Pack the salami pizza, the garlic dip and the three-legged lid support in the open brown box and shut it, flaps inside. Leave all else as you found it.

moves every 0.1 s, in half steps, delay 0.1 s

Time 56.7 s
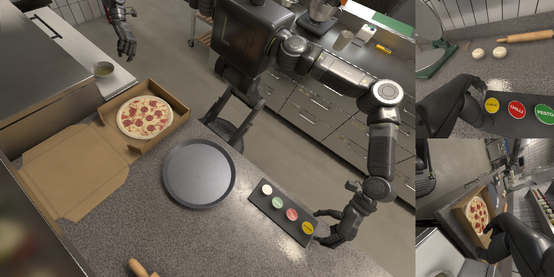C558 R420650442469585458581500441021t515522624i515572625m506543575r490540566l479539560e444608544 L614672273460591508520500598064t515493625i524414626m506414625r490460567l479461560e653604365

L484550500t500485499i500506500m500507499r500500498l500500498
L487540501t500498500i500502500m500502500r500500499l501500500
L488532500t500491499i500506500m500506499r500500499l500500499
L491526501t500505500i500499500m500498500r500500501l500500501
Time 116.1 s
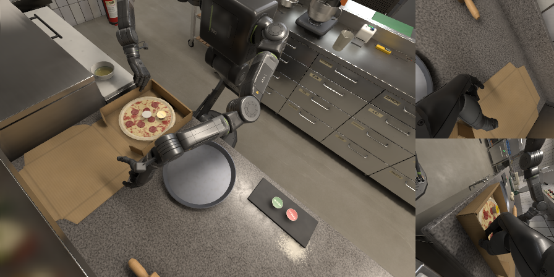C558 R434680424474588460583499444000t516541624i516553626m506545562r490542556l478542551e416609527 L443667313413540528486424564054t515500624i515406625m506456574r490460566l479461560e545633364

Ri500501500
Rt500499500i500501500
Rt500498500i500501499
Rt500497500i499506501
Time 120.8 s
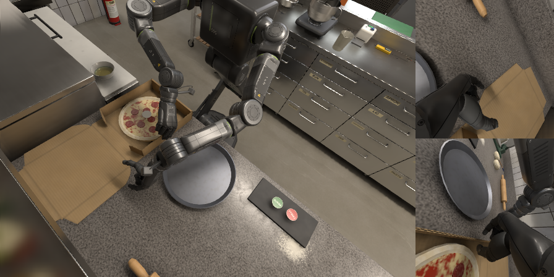C558 R470674358456588481540500408013t515527624i515568625m506543574r490540566l479539559e442610455 L446674313412540526485424564054t515500624i515406625m506456574r490460566l479461560e548637364

R502534503t500503499 L496522509
R502520503t501512497i502489497m500500498r500501498l500501499 L497514507
Rt500501500i500498500m500501500r500501500l500500501
R499498503t500507498i501493498m500500498r500500499l500500499
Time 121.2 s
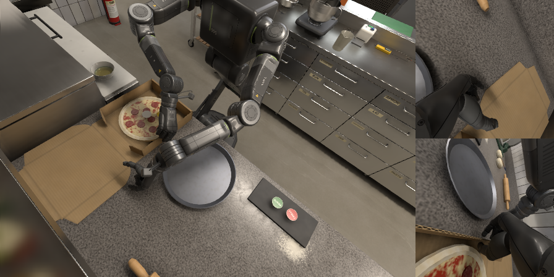C558 R470680358456588481540500408001t516536623i516559624m506543573r490541565l478539559e442615455 L445678314412540526485424564054t515500624i515406625m506456574r490460566l479461560e547639366

Rt499493502i499505502m500500501r500500501l500500501 L500496504
Rt499495501i499504501
Rr500500501
hold
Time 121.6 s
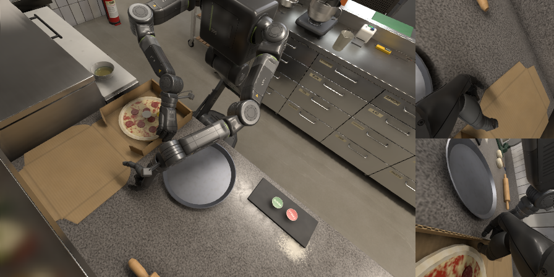C558 R470680358456588481540500408009t515530624i515564625m506543574r490540566l478539560e442615455 L445678314412540526485424564054t515500624i515406625m506456574r490460566l479461560e547639366

hold
R499496503
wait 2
Rt500505500i500496500
hold
Ri500495500
Rt500504500i500495500
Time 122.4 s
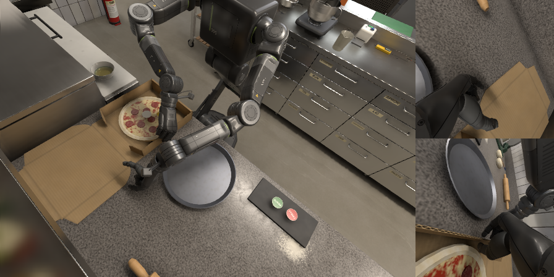C558 R470680358456588481540500408003t515534624i515561625m506543574r490540566l478539560e442615455 L445678314412540526485424564054t515500624i515406625m506456574r490460566l479461560e547639366

Rt500504500i500495500
Rt500504500i501495500
Rt500504500i501495500
Rt500501500i501495500
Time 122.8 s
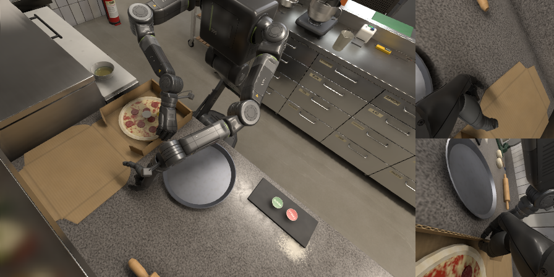C558 R470680358456588481540500408000t515537624i516555626m506543574r490540566l478539560e442615455 L445678314412540526485424564054t515500624i515406625m506456574r490460566l479461560e547639366

R499496503t500504499i500496499
R499494503t501510496i501490495m500500497r500500498l501500498
R498486504t502516493i503485492r500500497
R496476505t502517493i503485492m500500497l501501497e497480499 L498498504
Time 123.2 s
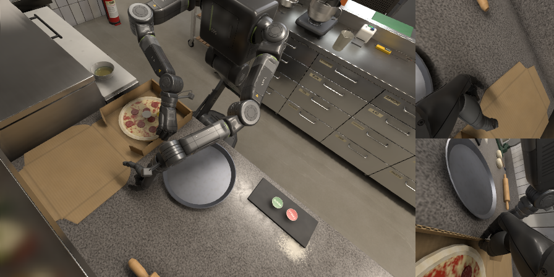C558 R470679358456588481540500409000t515538624i516553626m506543574r490540566l478539559e442615455 L445678314412540526485424564054t515500624i515406625m506456574r490460566l479461560e547639366

R497468507t502517494i503484493m500500497r500500497 L497496507
R497468507m500500497r500500497l501500498 L497496507
R499472506m500500497l500500498 L493496511
R500482504m500500497r500500497l500500498 L484498519
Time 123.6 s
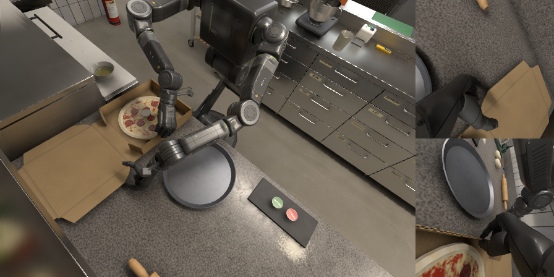C558 R469675359456588481540500408000t515540624i519553625m506543569r490540562l479540556e441611456 L444678314412540526485424564054t515500624i515406625m506456574r490460566l479461560e547639366

L475498527
Rm500500497r500501497l500501498 L471498530
L473498528
R502498503 L475498527
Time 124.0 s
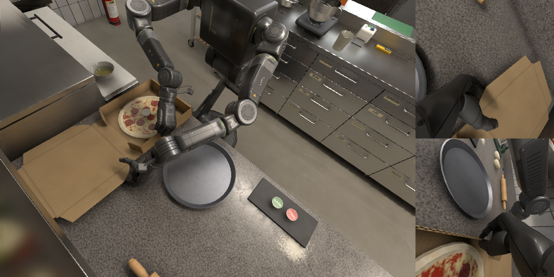C558 R469673359457588481540500408000t516540624i519553625m506544566r490541559l479540554e441610456 L440678318412540526485424564054t515500624i515406625m506456574r490460566l479461560e544639367

R501504502t502516494m500501498r500501498l500501498 L480498522
R503514501
R504522500 L499496506
R506526501m500501499r500501499 Li500501501
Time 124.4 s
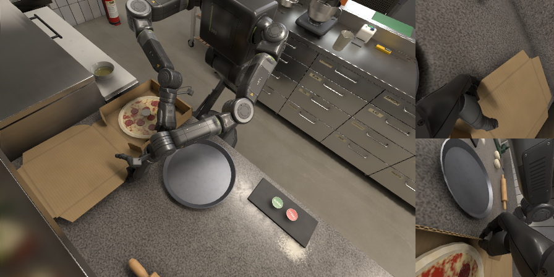C558 R469675359456588480540500408000t516540624i519553625m506544563r490542556l478542551e441612455 L436679321412540526485424564055t515500624i515405625m506456574r490460566l479461560e542640368

R506520501
R504510502 Li501503501
hold
Rt504517493 Li501504501
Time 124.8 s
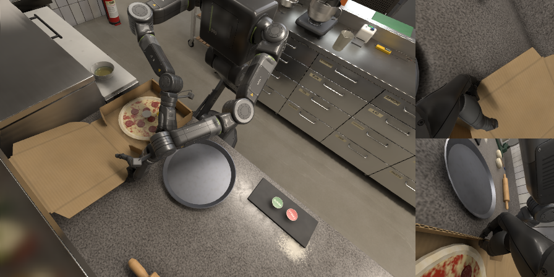C558 R470679358456588481540500408000t515540624i519552625m506545563r490542556l478542551e442614455 L437679321412540526485424563056t515500624i514404625m506456574r490460566l479461560e542640368

hold
R502500503t503513496i500487495 Li501504501
R502498503t501504499i500496499
R502496503t500499500i500501500
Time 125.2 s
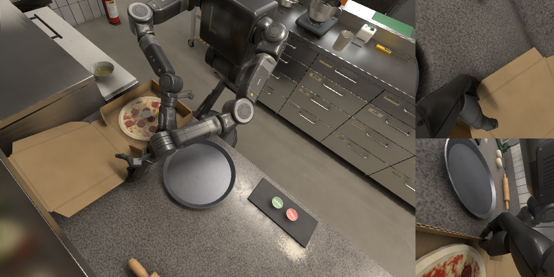C558 R470679358456588481540500408000t515539624i519552625m506545563r490543556l478542551e442614455 L437679321412540526485424563055t515500624i515405625m506456574r490460566l479461560e542640368

R500492504t500499500 Li501504500
R500492504t500499500i500502500
R499490503t501499500i500503500
R499486503t501495500i500506500m500499502r500499501l500499501
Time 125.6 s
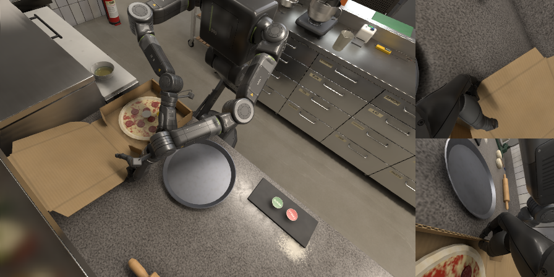C558 R470679358457588481540500409000t515537625i519554625m506545563r490543556l478542551e442614455 L436679321412540526485424563054t515500624i515407625m506456574r490460566l479461560e542640368

R499474503t501488499i498512500m500499505r500497503l500500503
R498460504t500483499i497517500m500500506r500498506l500499503 Li501501501
R488448507499498503500t500482500i497519500m500500506l501498506e491464505
R474446516498496504500t500482500i498519500m500500506 Li501501500
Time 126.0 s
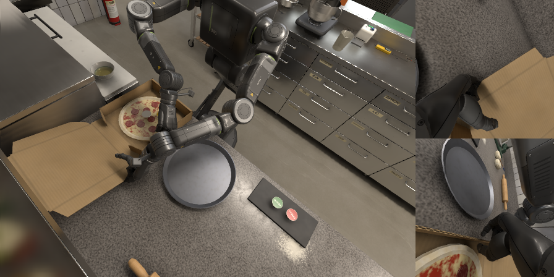C558 R470673358456588481540500409018t515524624i517569625m506545568r490540560l478541554e441610456 L436679321412540526485424563054t515500624i515406625m506456574r490460566l479461560e542640368

R447464528496490509500t500482500i499518500m500499505r500500502l500500503 Li500501500
R421484539495484510500t500482500i499518500r500500502l500500502
R402498547494480513500t500485501i499517500r500500502
R397500550492480514500t500484499i500515499m500500501r500500502e445490574
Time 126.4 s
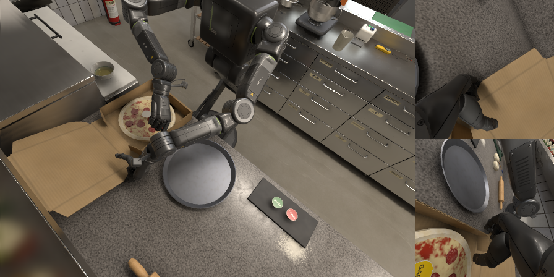C558 R458667363453585475547500412052t515501624i516593626m506544573r490540563l478540558e432606466 L436679321412540526485424563055t515500624i515405625m506456574r490460566l479461560e542640368

R399500550493480516500t500489498i500510498r500500502l501500501e452484574
R399500550493478516500e458480573
R401500549495480515500
R406502546495482515500 Li500503501
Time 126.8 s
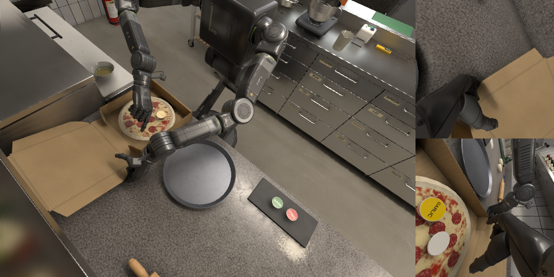C558 R438668372449578464560502420071t515488623i515606624m506544574r490540565l479539560e423603480 L436679321412540526485424563055t515500624i515405625m506456574r490460566l479461560e542640368

R420500538496484512500
R436500530496486509500
R462498519
Li500503500
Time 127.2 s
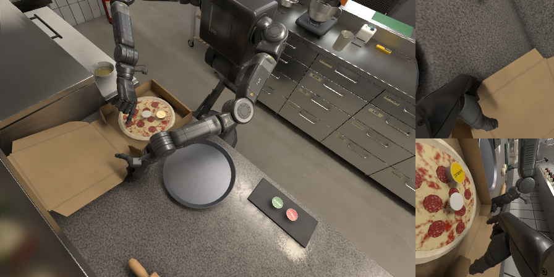C558 R424668378447573457567504426072t515488623i515606624m506544574r490540566l479539560e421600486 L436679321412540526485424564055t515500624i515405626m506456574r490460566l479461560e542640368

hold
Li500503500
hold
hold
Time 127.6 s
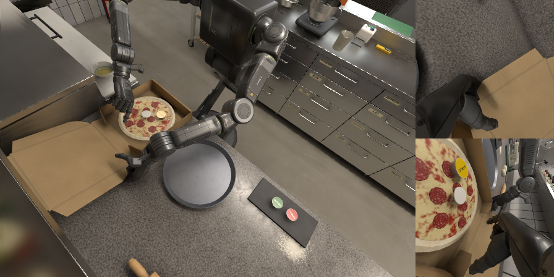C558 R422668379447573456567504426072t515488623i515606624m506544574r490540566l479539560e421599487 L436679321412540526485424564054t515500624i515406625m506456574r490460566l479461560e542640368

hold
R504498502
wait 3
Rt500498500i507509497
Rt499488495i508508497 Li500502500
R502498503t498483492
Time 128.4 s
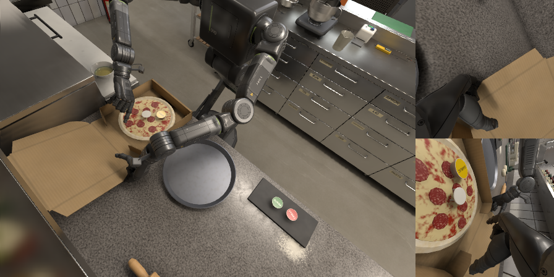C558 R423668379447573456567504426076t515486622i519610622m506544574r490540566l479539560e421599487 L436679321412540526485424564054t515500624i515406625m506456574r490460566l479461560e542640368

Rt498485492i503506497
Li501501501
hold
Ri501506497
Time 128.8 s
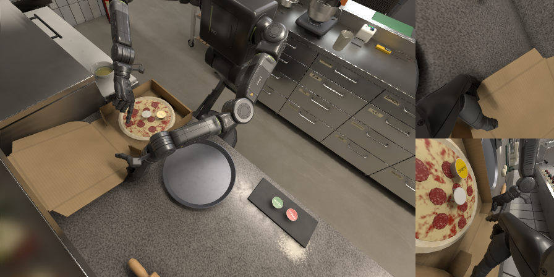C558 R423668379447573456567504426094t513470614i523614621m506544574r490540566l479539560e421599487 L436679321412540526485424563055t515500624i515405625m506456574r490460566l479461560e542640368

Ri501506497
Ri501506496
Ri501506496 Li500503501
Ri501506496
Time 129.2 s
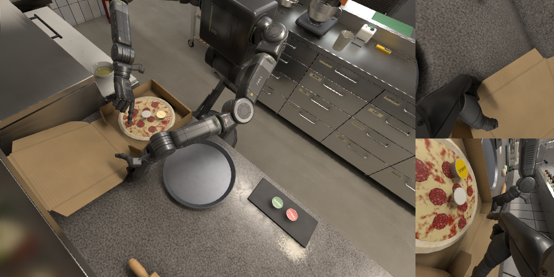C558 R423668379447573456567504426096t513469614i524620618m506544574r490540566l479539560e421599487 L436679321412540526485424563055t515500624i515405626m506456574r490460566l479461560e542640368

hold
Ri500506496 Li500504500
R499500494i500506496
R495500480i500506496
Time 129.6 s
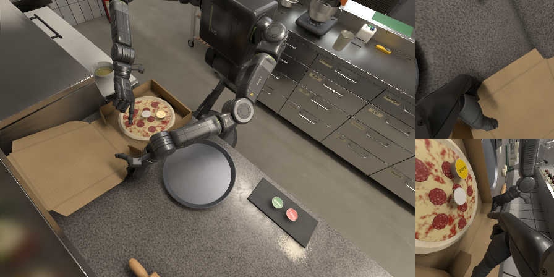C558 R423668379447573456567504426096t513469614i525624615m506544574r490540566l479539560e421599487 L436679321412540526485424564054t515500624i515406626m506456574r490460566l479461560e542640368

R489502467i501506496
R486500459i501505496e519500455
R485502460i501505495e517514459 Li500502500
R487502461i500505495e516522462
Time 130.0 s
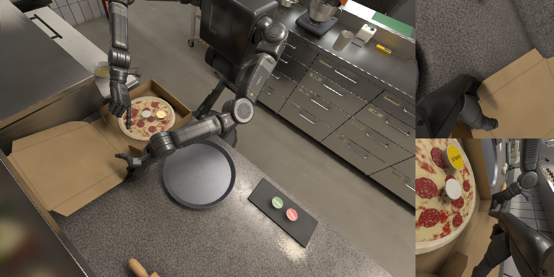C558 R420669372447573456567505426096t513469614i525630611m506544574r490540566l479539560e423598481 L436679321412540526485424563054t515500624i515406625m506456574r490460566l479461560e542640368

R486502462i500505495e516526469
R486500462i500505495
R487504463i501505495
R487504463i501505495 Li501501500
